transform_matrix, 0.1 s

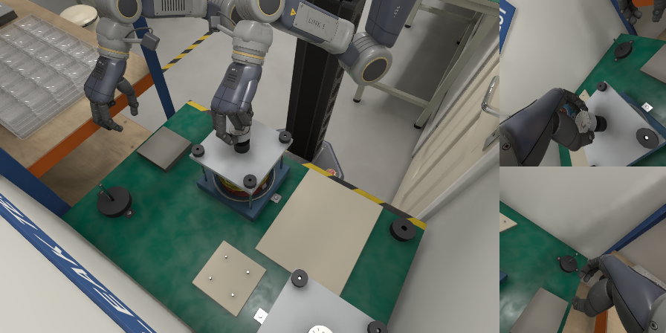R 537 -205 172, 0 9 -100, 100 -1 0, 37, tips 15 21 124, 24 73 125, 6 73 125, -10 40 66, -22 39 60. L 443 52 207, 1 24 -97, -100 9 1, 36, tips 16 -19 124, 24 -71 125, 6 -71 125, -10 -43 56, -22 -42 50. Base. Camera 761 305 691, -44 -32 -84, -56 83 -2
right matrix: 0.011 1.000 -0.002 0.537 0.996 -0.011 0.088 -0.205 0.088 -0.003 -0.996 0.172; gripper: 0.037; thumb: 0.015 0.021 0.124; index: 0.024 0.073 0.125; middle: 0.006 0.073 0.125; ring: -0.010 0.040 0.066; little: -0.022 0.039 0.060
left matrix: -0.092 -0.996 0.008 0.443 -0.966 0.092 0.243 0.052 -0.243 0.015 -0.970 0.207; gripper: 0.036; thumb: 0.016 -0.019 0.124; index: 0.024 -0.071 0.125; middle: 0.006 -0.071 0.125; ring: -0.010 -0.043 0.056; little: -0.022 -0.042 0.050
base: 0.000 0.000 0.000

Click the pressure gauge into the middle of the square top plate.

right matrix: 0.011 1.000 -0.001 0.537 0.996 -0.011 0.087 -0.205 0.087 -0.002 -0.996 0.172; gripper: 0.038; middle: 0.006 0.074 0.125; ring: -0.010 0.040 0.067; little: -0.021 0.039 0.060
left matrix: -0.094 -0.996 0.005 0.441 -0.966 0.092 0.242 0.051 -0.241 0.018 -0.970 0.207; gripper: 0.021; thumb: 0.017 -0.038 0.120; index: 0.023 -0.062 0.123; middle: 0.006 -0.062 0.122; little: -0.021 -0.042 0.050
